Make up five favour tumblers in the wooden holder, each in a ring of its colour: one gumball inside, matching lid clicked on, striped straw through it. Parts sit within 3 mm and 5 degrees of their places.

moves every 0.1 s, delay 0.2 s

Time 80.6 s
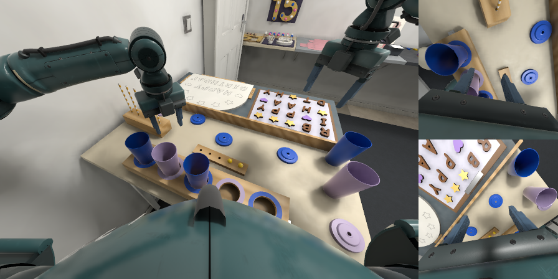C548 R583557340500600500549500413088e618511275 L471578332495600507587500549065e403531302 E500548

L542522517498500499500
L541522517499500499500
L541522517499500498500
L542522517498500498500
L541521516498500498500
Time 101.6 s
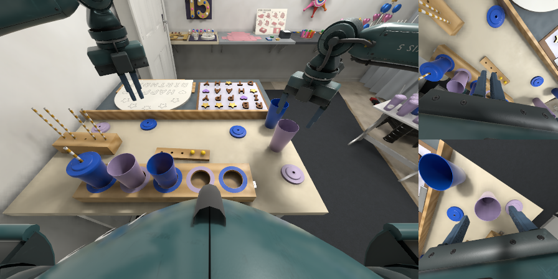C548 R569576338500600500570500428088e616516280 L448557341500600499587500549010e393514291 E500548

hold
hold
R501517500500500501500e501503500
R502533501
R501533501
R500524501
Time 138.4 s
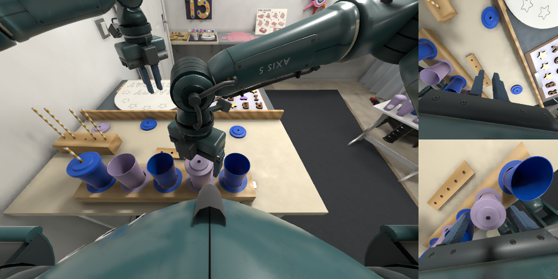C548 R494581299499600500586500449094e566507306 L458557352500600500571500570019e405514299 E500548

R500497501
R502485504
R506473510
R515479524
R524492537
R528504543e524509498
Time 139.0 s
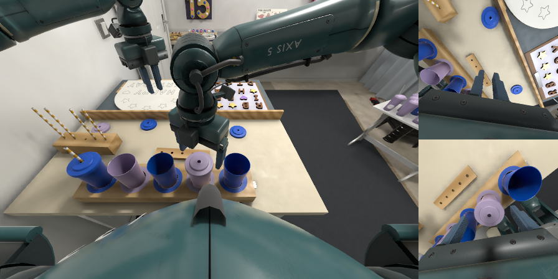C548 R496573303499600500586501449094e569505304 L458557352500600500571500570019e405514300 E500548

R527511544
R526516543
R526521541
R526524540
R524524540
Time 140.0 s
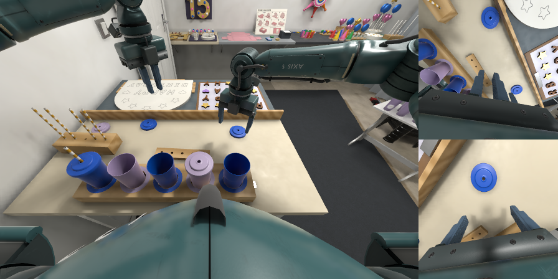C548 R525592348499600499586500449094e586522306 L458557352500600500571500570019e405514299 E500548

R515515525
R508508514
hold
hold
hold
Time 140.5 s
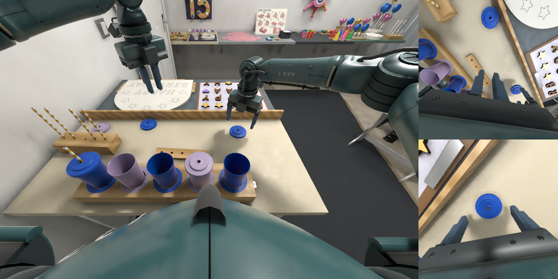C548 R534600361499600499586500449094e584529308 L458557352500600500571500570019e405514299 E500548

hold
R499515499501500499500
R499529498
R499530498
R500522499
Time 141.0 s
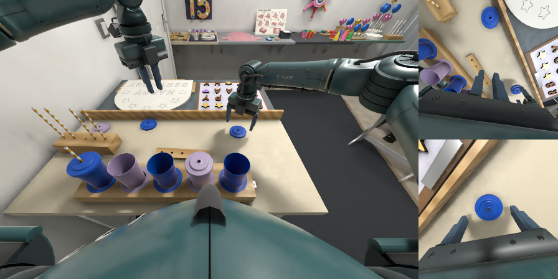C548 R533604361500600500586500450094e583530308 L458557352500600500571500570019e405514300 E500548

R500512500
hold
R500500500
hold
hold
R500500500500500500474
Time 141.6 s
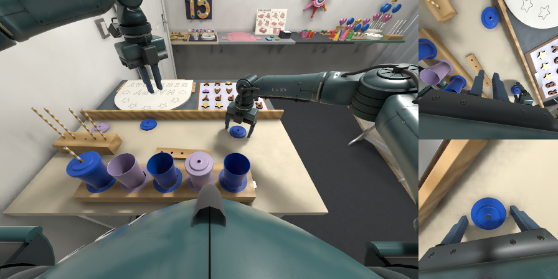C548 R533612360500600500586500450094e582535309 L458557352500600500571500570019e405514299 E500548

hold
hold
hold
hold
hold
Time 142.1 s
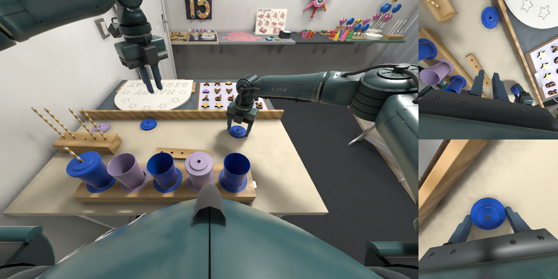C548 R533612360500600501586500450074e582535309 L458557352500600500571500570019e405514299 E500548

R500497499
R499484494
R497470487501500500500
R494464474502500499500
R492464463503500498500e515470489
R491466458503500498500
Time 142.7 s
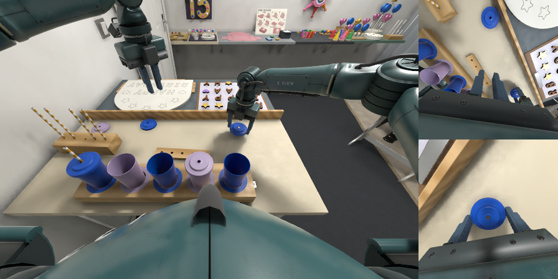C548 R532604356501600502586500449074e585531307 L458557352500600500571500570019e405514299 E500548

R491467457503500498500
R491467457502500498500
R491467456502501498500
R490469455503501498500
R490473454503500497500e497474490
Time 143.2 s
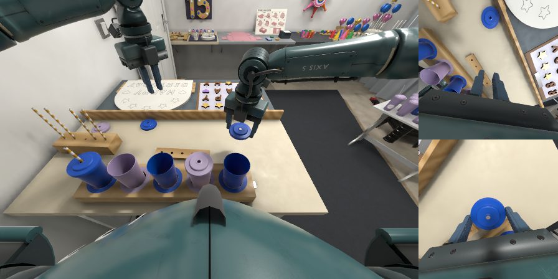C548 R527585333504600508586500449074e592516301 L458557352500600500571500570019e405514300 E500548

R489479451503500497500e492475492
R488485450503500498500e489478494 L500500500
R490490456503500498500
R493493465502500498500
R496496481
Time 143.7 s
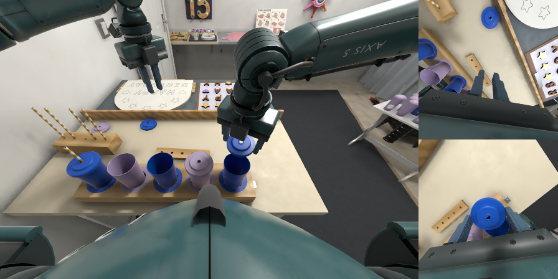C548 R521572308509598516586501449074e590503296 L458557352500600500571500570019e405514300 E500548

hold
hold
hold
hold
R496507496500500500490
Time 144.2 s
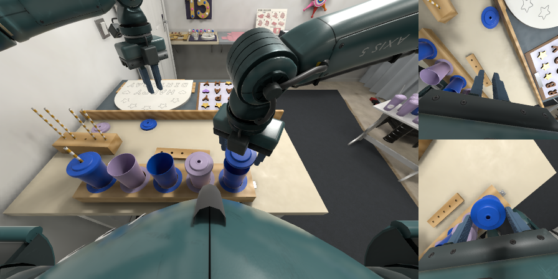C548 R520571301510598517586500449074e587499295 L458557352500600500571500570019e405514299 E500548

R494514493
R496516494
R499514498
R501509502
R502504504
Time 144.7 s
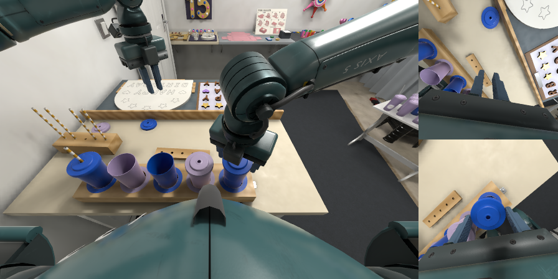C548 R518576299510598517586500449073e584500297 L458557352500600500571500570019e405514300 E500548

R502501502
R502500500499500502500
R502501500497499507500
R501503500496498511500
R499502501497499508500
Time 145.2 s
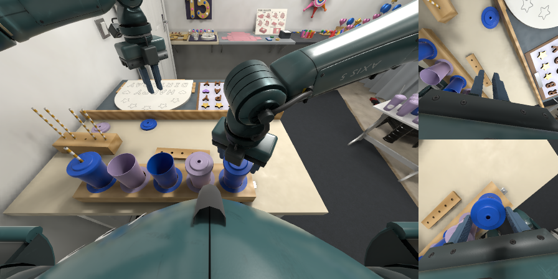C548 R519578299508598516586502449073e585502298 L458557352500600500571500570019e405514300 E500548

R497501502
R497501502496500499500e498500502
R499502501493500499500e499502502
R501503500492500499500
R501504499493501499500
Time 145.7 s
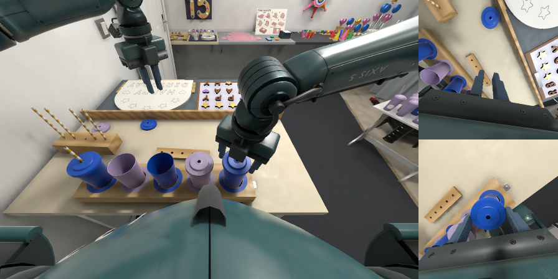C548 R518579300499600509586505450073e592507297 L458557352500600500571500570019e405514300 E500548

R500508498496501500500
R500511498498500500500
R500512498
R500510499
R501505499
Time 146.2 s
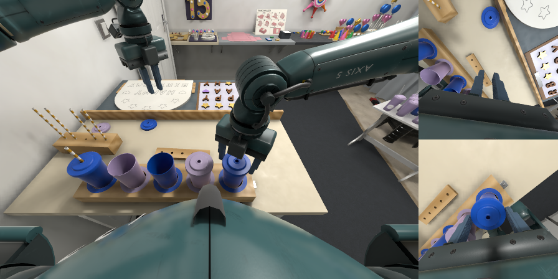C548 R518581300500600501586500449073e592509299 L458557352500600500571500570019e405514300 E500548

R501498499
R501492500498500501500
R501486502498500502500
R502485504497500502500
R503487504497500502500
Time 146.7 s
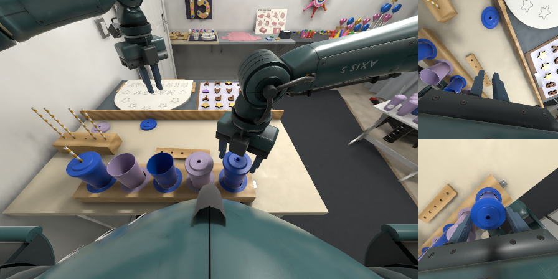C548 R519578300499600498586500449073e593509298 L458557352500600500571500570019e405514299 E500548

R502493503498500501500
R500497501
hold
hold
hold
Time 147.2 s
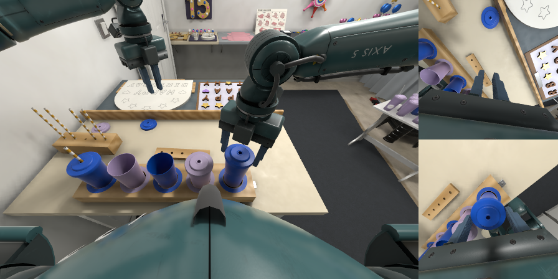C548 R519574301496600495586500449073e595509296 L458557352500600500571500570019e405514299 E500548

hold
hold
hold
hold
hold
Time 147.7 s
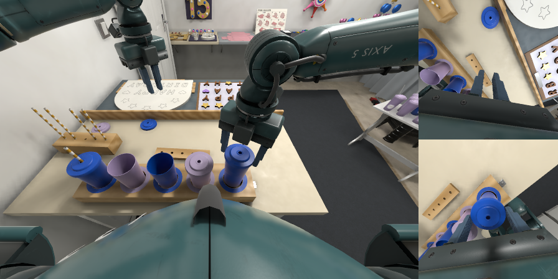C548 R519574301497600495586500449073e595509296 L458557352500600500571500570019e405514299 E500548

hold
hold
hold
R499506497503500498500
R499512495505500497500e490493502
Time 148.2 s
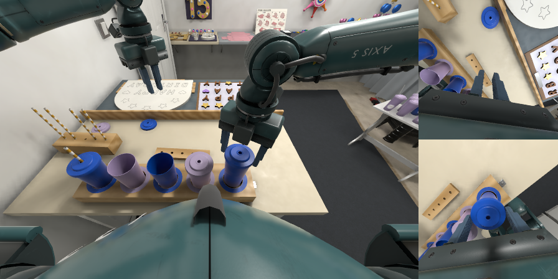C548 R519574301497600495586500449073e595509296 L458557352500600500571500570019e405514300 E500548

R499515496504500498500
R499516498501500499500
R500511499
hold
hold
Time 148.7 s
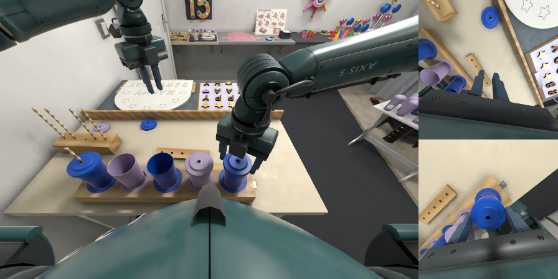C548 R519580299500600500586500449073e592508298 L458557352500600500571500570019e405514299 E500548

hold
R500501500500500500521 L492510507500504500540
L483521514500509500540
L476530518500512500540
R500498501 L473533520500513500540
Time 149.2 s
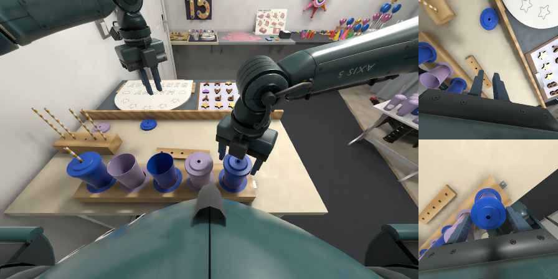C548 R519581299500600500586500449081e592509298 L456560354500600500574500567025e405515300 E500548

R502486502 L472534521501514500540
R506473505 L472535522501515500540
R517472515 L472535522501515500537
R527478526 L473535521501514501500e502516504
R533484532 L474536520500513501500e505516505
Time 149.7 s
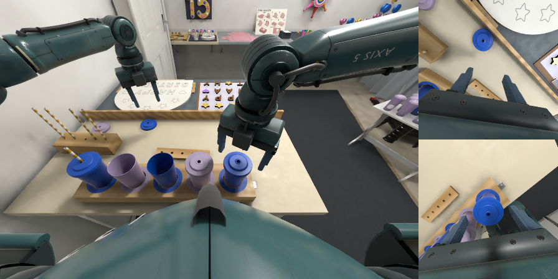C548 R521573301500600500586500449094e594507296 L441579365501600500589500545070e402525301 E500548

R535487533 L477536518500512500500e507516506
R536489533 L484533512501508500500
R536489533 L493527506501504500500
R535489533e512504490 L498515502
R535489533e509501491 L500505500
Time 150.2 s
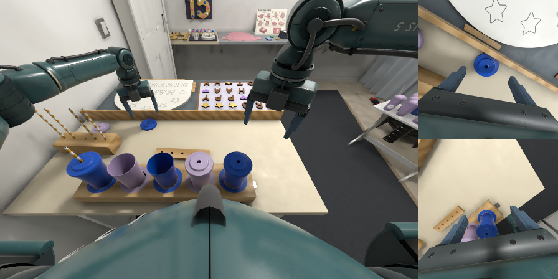C548 R540565319500600499586500449094e607510288 L429598374500600500597500526094e404534303 E500548

R535488533
R534489532
R529491527501500500500
R521493520
R511496511
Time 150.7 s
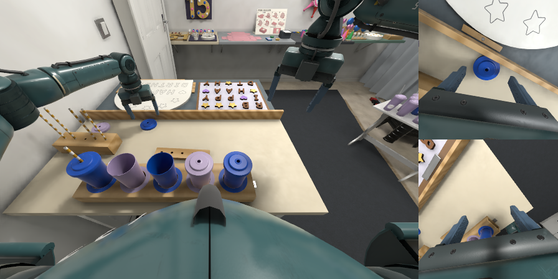C548 R559558336499600499586500449094e612512284 L429600374500600500597500525094e404536304 E500548

hold
hold
hold
hold
R500500500 L499514498
L498528496500501501500
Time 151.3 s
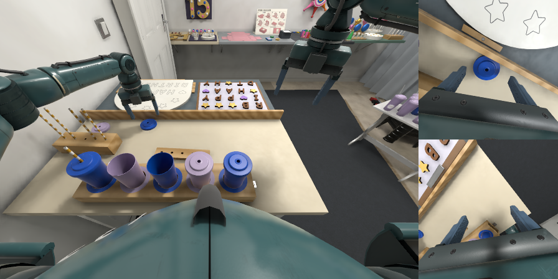C548 R563557340499600500586500449094e612513284 L429600374500600500597500525094e404536304 E500548

L498530497
L499522499
L500512500
hold
hold
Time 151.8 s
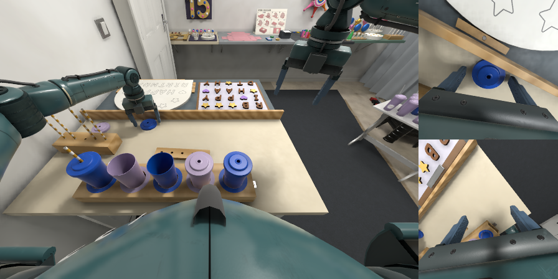C548 R563557340500600500586500449094e612513284 L429611373500600500597500525094e404542303 E500548

hold
hold
L500499500500500500474
hold
L500500500
hold
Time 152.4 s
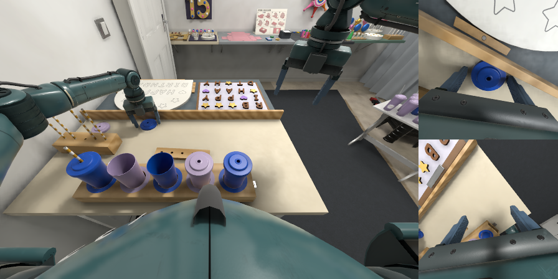C548 R563557340500600500586500449094e612513284 L429612373500600500597500524084e404542303 E500548

hold
hold
L500491500
L500474500
Re500500500 L502459497500499500500e494478496
L506453490e490473492
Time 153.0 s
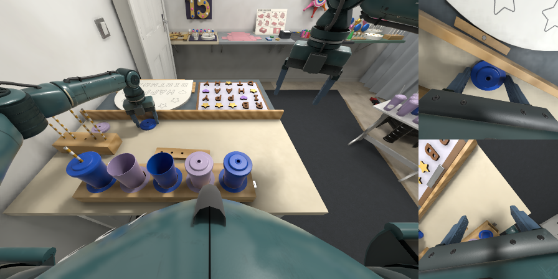C548 R563557340500600500586500449094e612513284 L429611373500600500597500525074e404542303 E500548

L511458479501498500500
L519470465502496501500
L523480456503495501500
L525484453503495501500
L526485453503495501500
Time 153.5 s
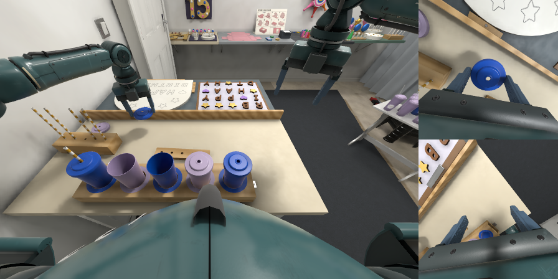C548 R563557340500600500586500449094e612513284 L434590364499600503596501528074e396530298 E500548

L526485453503495501500e489488487
L525485453502495500500e493487490
L525485453502495501500
L526485453503495501500
L526485453503495501500
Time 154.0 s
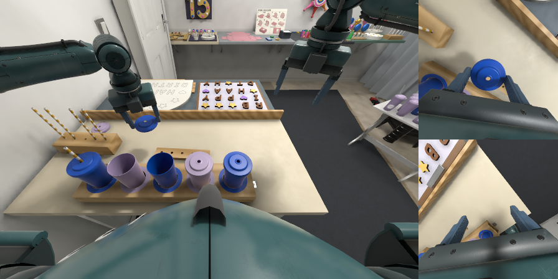C548 R563557340499600500586500449094e612513284 L447581338496599509593500537074e388524289 E500548

L526487453502495501500
L526489452502495501500e515481507
L524491456502496501500
L520492464502496501500
L513495476501497501500
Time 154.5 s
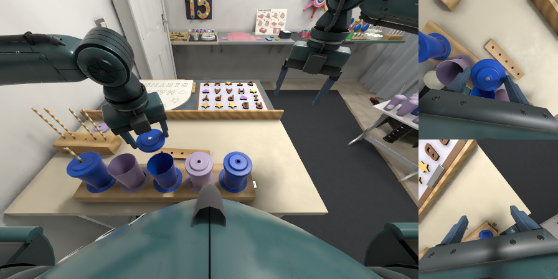C548 R563557340500600500586500449094e612513284 L461573312492598515589500546074e391517290 E500548

L506498489
hold
hold
hold
hold
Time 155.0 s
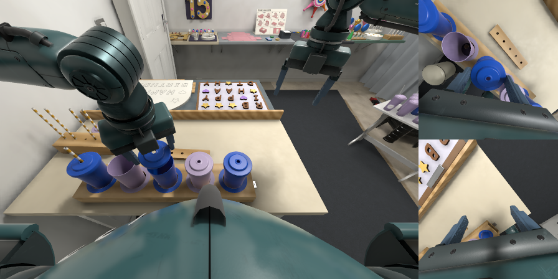C548 R563557340500600500586500449094e612513284 L467571301490598517587500549074e397512293 E500548

L503508497500500500490
L506515493
L505516495
L501514499499500499500
L498509502
L498504504
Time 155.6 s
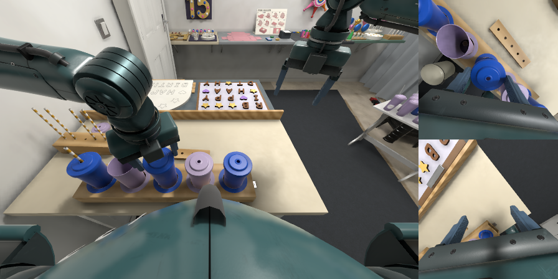C548 R563557340500600500586500449094e612513284 L468576299490598517587500549074e399513295 E500548

L500501504
L501500502
L501501501494499501500
L500503500488499502500
L499503500491499502500
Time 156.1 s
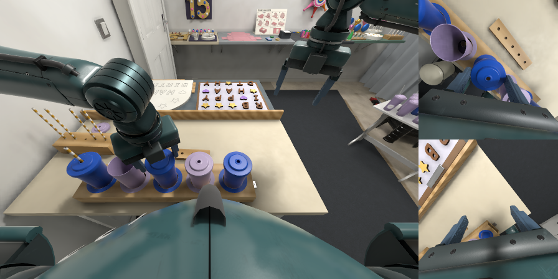C548 R563557340500600500586500449094e612513284 L468578301491598516587500549074e398515295 E500548

L497501499497500500500
L498501499499500496500
L499502499498500493500
L500502500497501493500
L501503500497501494500
